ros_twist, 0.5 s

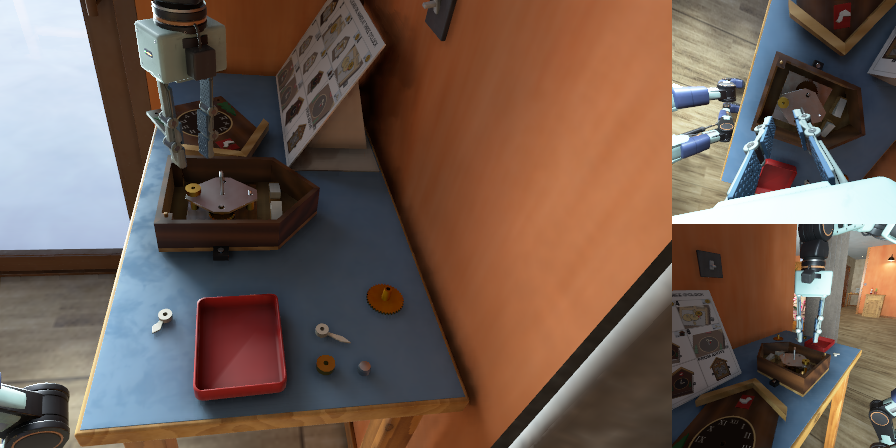R 458 238 142, 0 -1 -100, 89 45 -1, 34. Camera 426 -377 540, 32 68 -66, 94 -32 13

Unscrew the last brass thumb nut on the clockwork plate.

twist: {linear: {x: -0.007, y: 0.019, z: -0.115}, angular: {x: 0.00, y: 0.00, z: -0.22}}
gripper: {position: 0.034}
